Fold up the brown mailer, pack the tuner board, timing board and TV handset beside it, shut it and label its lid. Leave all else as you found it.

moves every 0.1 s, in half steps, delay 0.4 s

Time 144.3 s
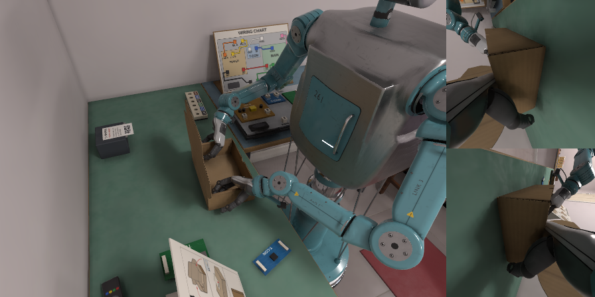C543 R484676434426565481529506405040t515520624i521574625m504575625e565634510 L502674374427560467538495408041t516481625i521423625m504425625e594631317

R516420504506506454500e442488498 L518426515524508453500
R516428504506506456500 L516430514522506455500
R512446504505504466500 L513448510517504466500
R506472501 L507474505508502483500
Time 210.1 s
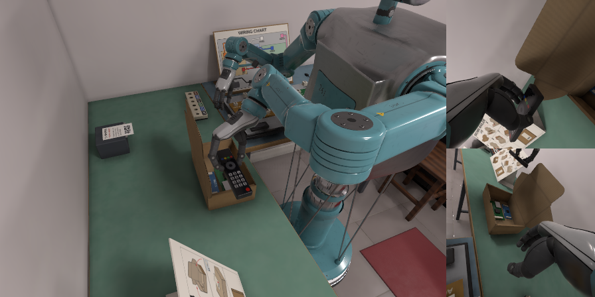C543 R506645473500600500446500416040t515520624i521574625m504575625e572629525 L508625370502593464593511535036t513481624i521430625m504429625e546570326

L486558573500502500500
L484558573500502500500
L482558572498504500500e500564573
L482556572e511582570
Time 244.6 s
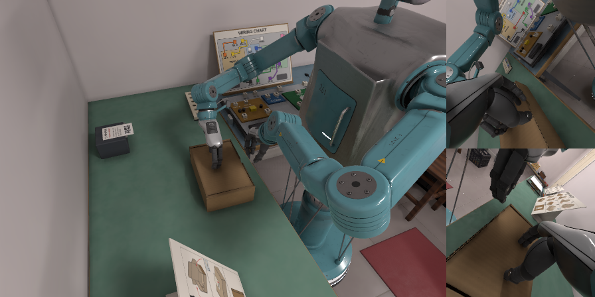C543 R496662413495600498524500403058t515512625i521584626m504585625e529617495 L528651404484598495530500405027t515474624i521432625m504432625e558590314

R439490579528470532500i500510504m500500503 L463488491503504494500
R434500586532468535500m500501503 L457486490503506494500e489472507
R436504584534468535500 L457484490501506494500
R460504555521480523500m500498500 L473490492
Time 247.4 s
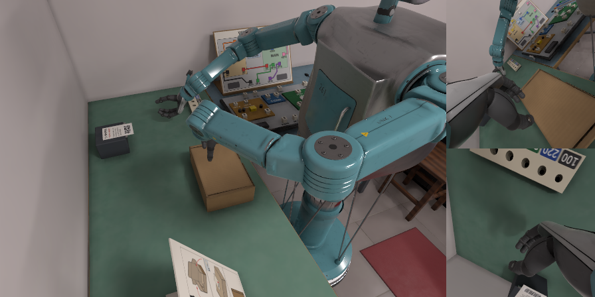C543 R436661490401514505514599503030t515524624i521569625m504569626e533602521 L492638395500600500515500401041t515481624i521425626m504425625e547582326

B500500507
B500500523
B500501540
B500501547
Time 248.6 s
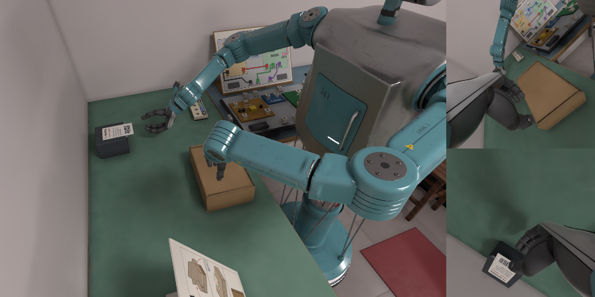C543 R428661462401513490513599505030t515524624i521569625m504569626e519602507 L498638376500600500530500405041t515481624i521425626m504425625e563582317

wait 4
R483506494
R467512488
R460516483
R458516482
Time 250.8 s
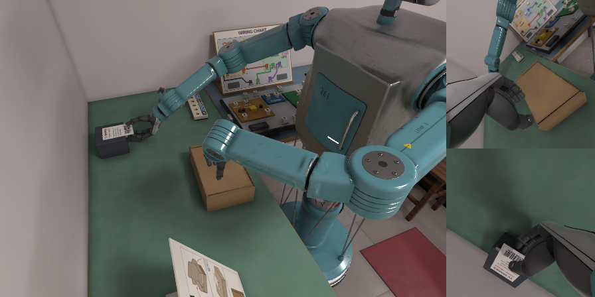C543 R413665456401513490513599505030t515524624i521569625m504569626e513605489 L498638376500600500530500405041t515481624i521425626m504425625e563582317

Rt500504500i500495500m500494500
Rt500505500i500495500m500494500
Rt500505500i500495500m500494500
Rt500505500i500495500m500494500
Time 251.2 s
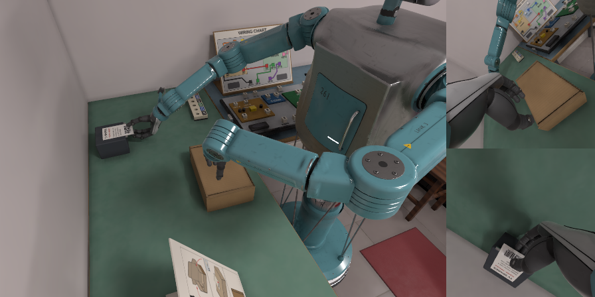C543 R413665456401513490513599505017t515531624i521563625m504562626e513605489 L498638376500600500530500405041t515481624i521425626m504425625e563582317

Rt500505500i500495500m500495500
Rt500505500i500495500
Ri500495500
Rt501512495i500493497m500495497
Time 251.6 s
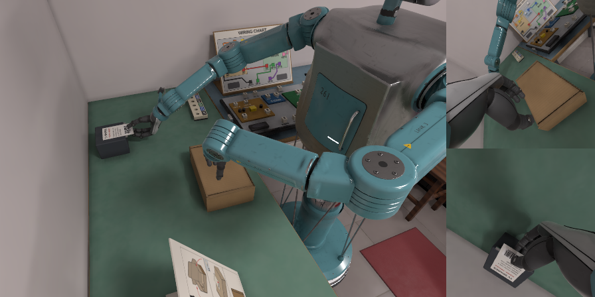C543 R413665456401513490513599505005t515536625i521558625m504555626e513605489 L498638376500600500530500405041t515481624i521425626m504425625e563582317

Rt503523489i499487493m500490494
Rt504531483i498481489m501487493
Rm501488493
hold
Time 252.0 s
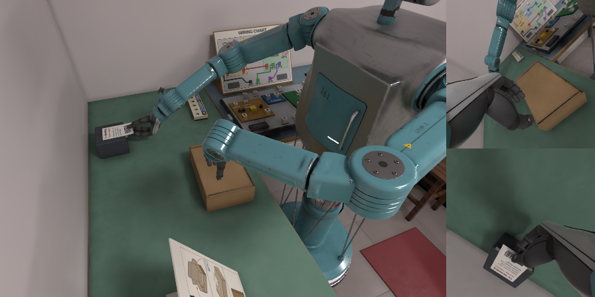C543 R413665456401513490513599505000t515539625i521553626m504552626e513605490 L498638376500600500530500405041t515481624i521425626m504425625e563582317

Rm497488493
Rt503529485
hold
hold
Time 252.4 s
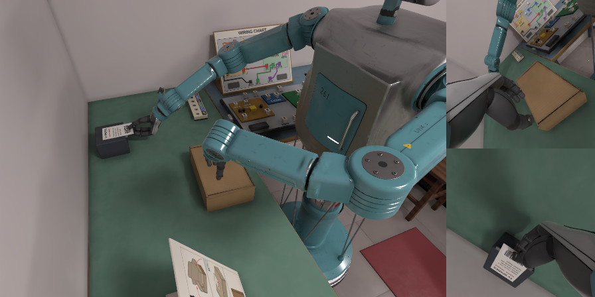C543 R413665456401513490513599505000t516542623i522551624m507551625e513605489 L498638376500600500530500405041t515481624i521425626m504425625e563582317

hold
hold
hold
R510500503
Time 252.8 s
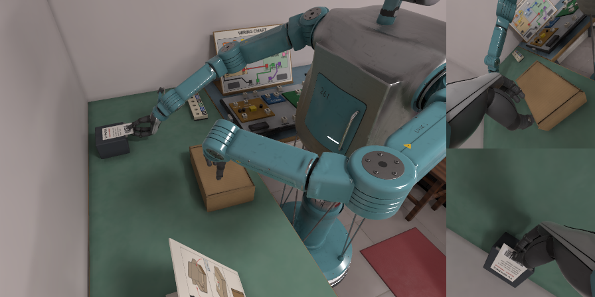C543 R413665456401513490513599505000t516542623i522551624m504551625e513605489 L498638376500600500530500405041t515481624i521425626m504425625e563582317

R527496510
R540488516
R546476518
R542460516
R535442513
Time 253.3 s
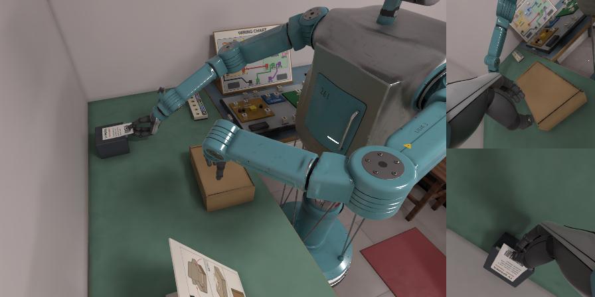C543 R414665457401513490513599505000t516542623i522551624m504551625e514604493 L498638376500600500530500405041t515481624i521425626m504425625e563582317

R523432509
R514432504
R506450501
R502478500
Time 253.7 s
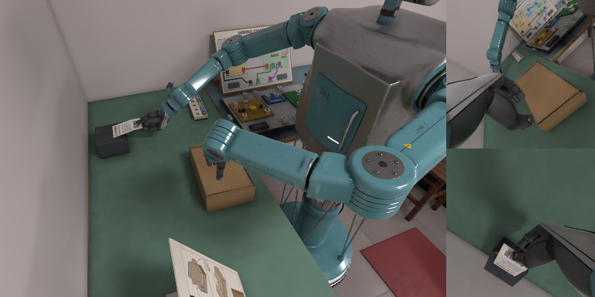C543 R423658460401513490513599505000t516542623i522551624m504551625e517601506 L498638376500600500530500405041t515481624i521425626m504425625e563582317

R500494500
hold
R500500500
hold
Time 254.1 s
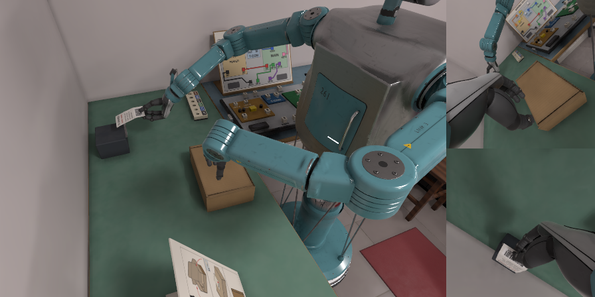C543 R426646461401513490513599505000t516542623i522551624m504551625e518596510 L498638376500600500530500405041t515481624i521425626m504425625e563582317

hold
hold
hold
hold
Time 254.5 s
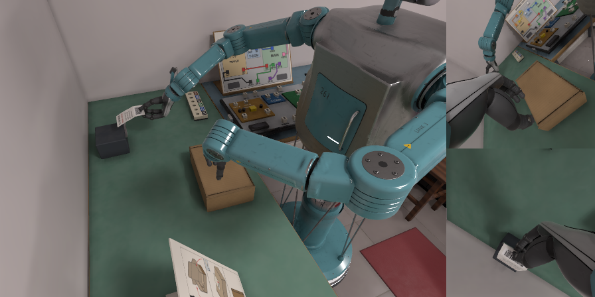C543 R426646461401513490513599505000t516542623i522551624m504551625e518596510 L498638376500600500530500405041t515481624i521425626m504425625e563582317

R522500487500502498500 L497502506
R548500470501502496500i497481490m501487492 L496504512
R570498457 L495506520
R583498451503502496500 L493508523
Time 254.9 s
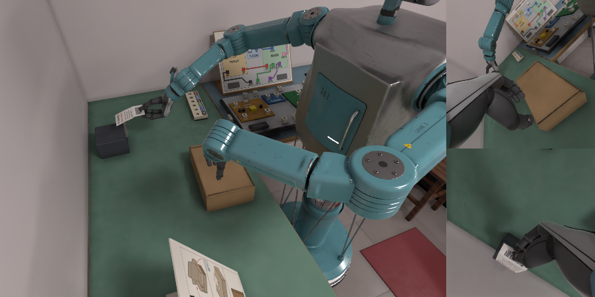C543 R426646461401513490513599505000t516542623i522551624m504551625e518596510 L498638376500600500530500405041t515481624i521425626m504425625e563582317

R590500446503502494500 L490508527
R590500444 L488510531
R590500444501502496500 L488512533
R592500444503502494500 L487512537
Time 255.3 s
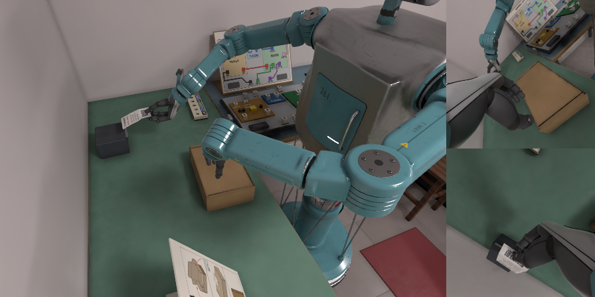C543 R437646455402515491515599505000t515542623i522551624m502550625e519597511 L497639379500600500530500405041t515481624i521425626m504425625e561583319

R591498442503502496500 L489512537
R590498444501502496500 L487510537
R590500444501502496500 L487510535
R592500444503502494500 L487512537
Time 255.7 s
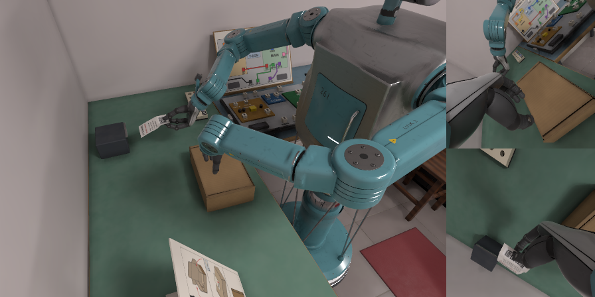C543 R457646443402519493518598506000t515542623i522551625m502550625e518601507 L494641386500600500530500405041t515481624i521425626m504425625e558584325

R592500444503502496500e493528430 L489512535e486502532
R590498444503504496500 L490510531e488500531
R590498444503504496500 L490508527e490502527
R588500445501502494500t503529485m504487492 L493508521e493504521
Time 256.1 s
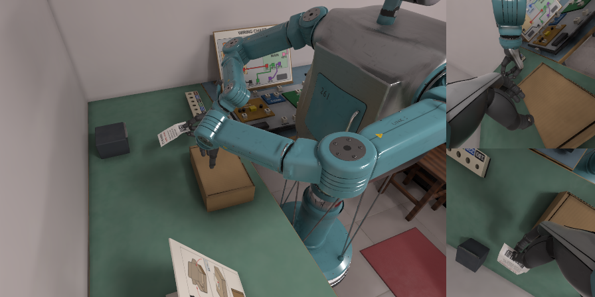C543 R477646431403522494521597507000t515542623i522552625m502550625e517608496 L492643394500600500530500405041t515481624i521425626m504425625e555586332

R573500453e503516430 L494506517
R555500463500500498500e482478437 L496504516i500496500
R531500482t500531484m503489494e479468459 Li500495500
R511500495i498480490m502494497 L496500499i499497500
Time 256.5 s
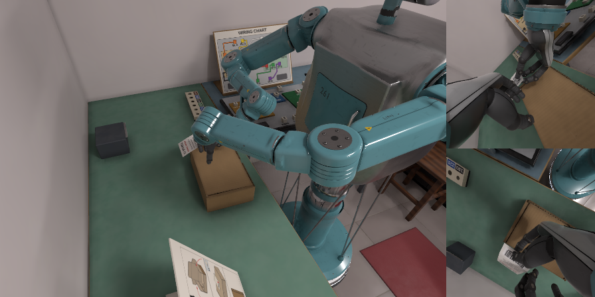C543 R496646419403525497525597508000t516542624i522551624m502550625e517614480 L490646400500600500530500405040t515481624i521427625m504425625e553586338

hold
R502502502500500498500t498529485i498479489m501496498 Li498500500
R500500502t496528485i499477488m499500500 Li498501500
Rt495528485m499502501 Li498502500
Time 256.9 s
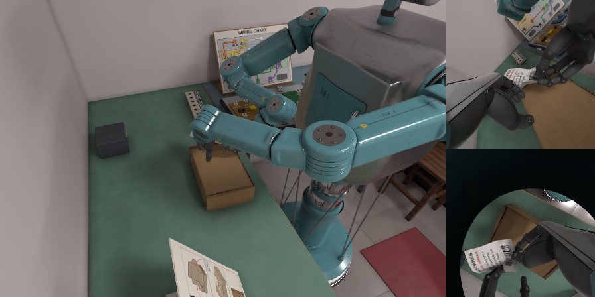C543 R505645413403526497525596508000t518542624i522552625m504544622e514611471 L489646403500600500530500404042t515481624i522424625m504425625e552587340

Rt494525487i499478489m499501501 Li500502500
Rt494522489i499480490m500499500
Rm500497499 Li501501500
Ri498480489m500496497
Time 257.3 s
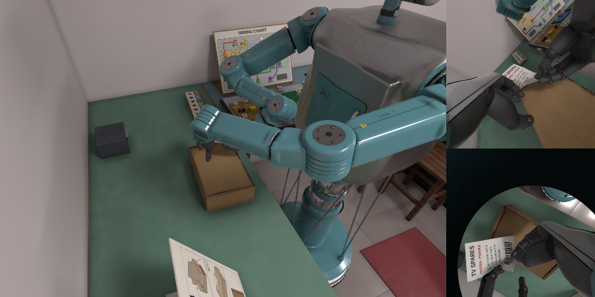C543 R506645413404526497526596508000t520544623i520553625m505544622e514611471 L489646402500600500530500405043t515481624i521423625m504425625e552587340

Rt499521490i497481491m500493496 L501496494
L503490478
L505484466
Rt504516492i498491495 L505482460
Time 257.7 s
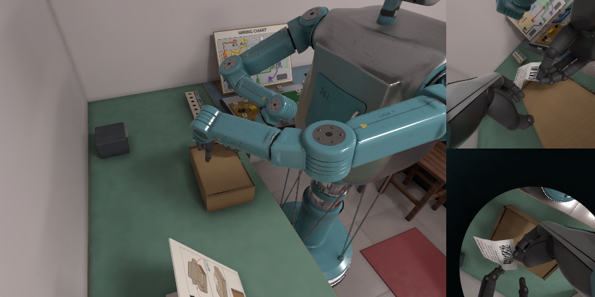C543 R506645413404527497526596508000t515545623i522552625m504547624e514611471 L489646402500600500530500405042t515481624i521424625m504425625e552587340

Rt504509496i499496498m502497498 L505482460
Rt503507497i499498499m502495498 L505484462
Rt504510496i499496498m503494497 L506486471
Rt504513494i499494497
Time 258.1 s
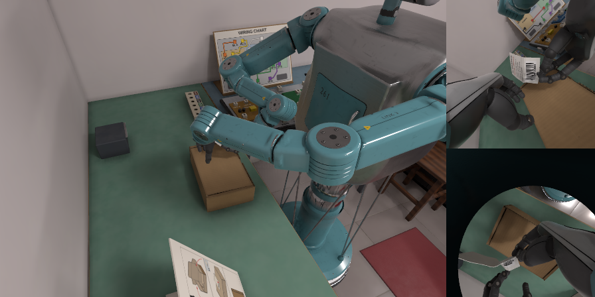C543 R506645413404527497526596508000t513550621i521544622m502548624e514611471 L489644397500600500530500405042t515481624i521424625m504425625e554586335

Ri499493496m502493496 L501498496
Rt505514493
Rt504515492i498492496m500492495
Rt504515492
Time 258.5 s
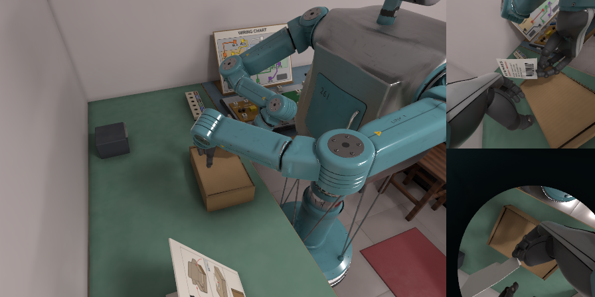C543 R506645413404527497526596508000t513551621i521545622m504550625e514611471 L491641390500600500530500405042t515481624i521424625m504425625e555584330

Rt504516492m501491496
Rt503510495i498495497m501493497
Rt503503498i498499499m501495498
Rt502504498i498498499
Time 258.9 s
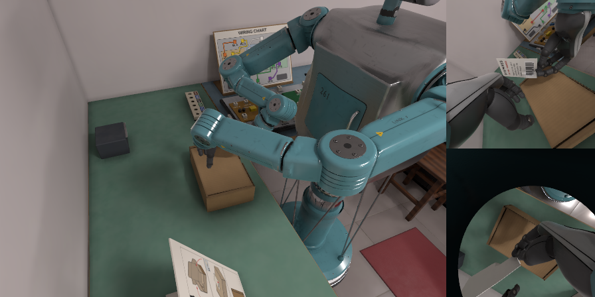C543 R506645413404527497526596508000t514552621i522545622m504550625e514611471 L491641390500600500530500405042t515481624i521424625m504425625e555584330

Rt503503498
R502500500494498497500t503504499
R502500500487494494500t504507497i499496498m501492497
R504500503483490494500t503504499i499498499m501493498
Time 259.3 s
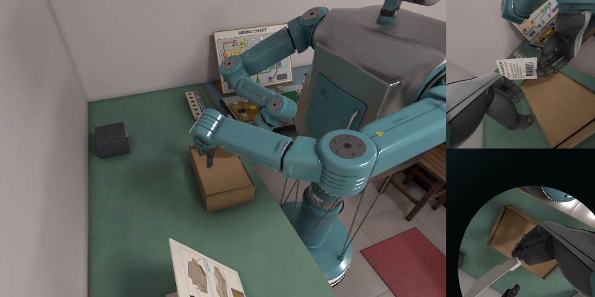C543 R506645413404527497526596508000t513552620i521545622m503550625e514611471 L491641390500600500530500405042t515481624i521424625m504425625e555584330

R503500504481488491500
R501502504477488491500
R502502502473488490500i499497499
R504504503471486488500t504505498
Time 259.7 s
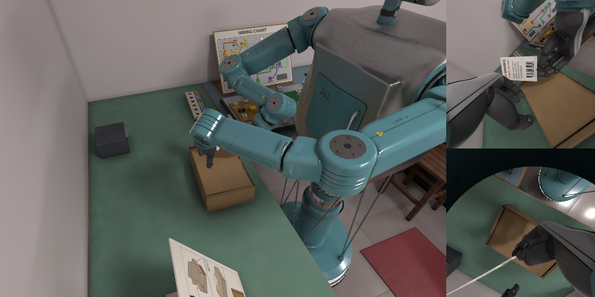C543 R506646413405529493529596503000t513552620i521545623m503550625e514610476 L491641390500600500530500405042t515481624i521424625m504425625e555584330

R505504505472484486500
R503502504470484486500
R503502504467484488500t504508496i499495497m502492496
R505504507465482487500t504511494i499493496m502491495
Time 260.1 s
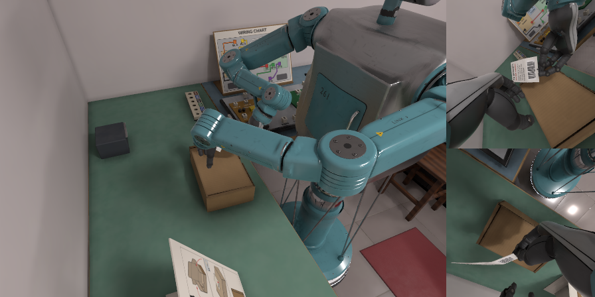C543 R507646413408533479535593489000t513552621i521545623m503550626e515609489 L491641390500600500530500405042t515481624i521424625m504425625e555584330

R503504506466482485500t505514493i499491495m502490495
R503504504464482485500t505517491i499489494m502489494
R503506504464480485500t506519489i498487493m502488493
R503506504464480485500t506520488i498486493m502487493
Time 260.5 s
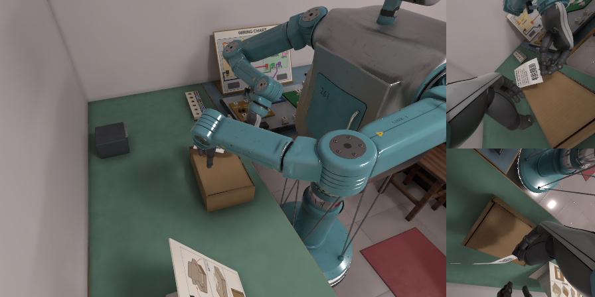C543 R508647413415534461546585473000t513552621i521545623m503550626e520606506 L491641390500600500530500405042t515481624i521424625m504425625e555584330

R503506504462480485500
R503506504462482485500
R503508506464482485500t504515492i499490495m502490495
R501508504466482485500t503508496i500495498m502492496
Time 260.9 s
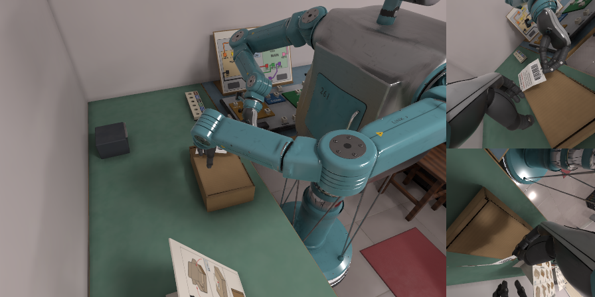C543 R509648414425530441559570460000t514553620i521545622m504550626e527600520 L491641390500600500530500405042t515481624i521424625m504425625e555584330

R500506502466482485500t502501499i502499501m501495498
R500504502467484488500t501492502i503504502m501497499
R502504502467484488500t499492501i501505501
R504506503469484488500i501504501
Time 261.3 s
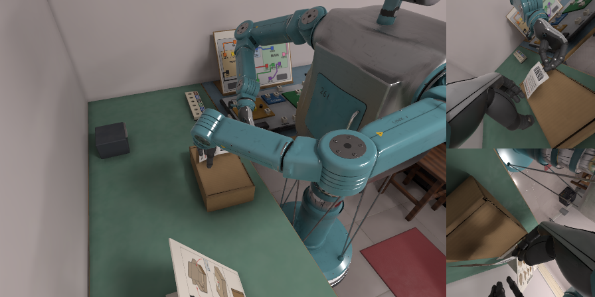C543 R511649414437520425572551453000t512554620i520545623m502550626e529595526 L491641390500600500530500405042t515481624i521424625m504425625e555584330

R504506503473486488500t500496501i501502501m501497499
R504506501475486489500t501508497i499495498m501493496
R502504500477488491500t503517492i498488495m502490494
R502504500479490493500t504520490i497487493m502489493
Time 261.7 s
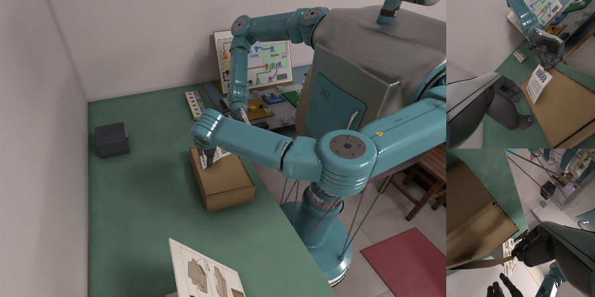C543 R511649414448506415582532452000t514551619i523546624m503549626e525592522 L491641390500600500530500405042t515481624i521424625m504425625e555584330

R502504500483492494500t505520489i499486492
R502504500489494494500i502484491
Rt506518490
Rt505518490
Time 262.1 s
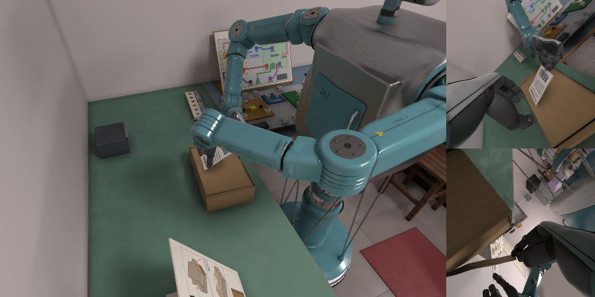C543 R512650415456494410588517456000t512553619i519546624m502548626e523596518 L491641390500600500530500405042t515481624i521424625m504425625e555584330

Ri500486493
Rt503513492i501490496m500489494
Rt502507496i502495499m500491496
Rt501499499i504500500m501494498
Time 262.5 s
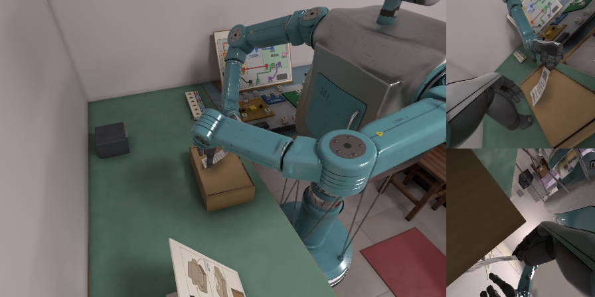C543 R513650415459489409590511458000t513554619i520544622m504550626e523598517 L491641390500600500530500405042t515481624i521424625m504425625e555584330

Rt502492502i506505502m502497499
Rt499492502i501504502m501499500
Ri501505502m500502500
Rt498494501m500499500
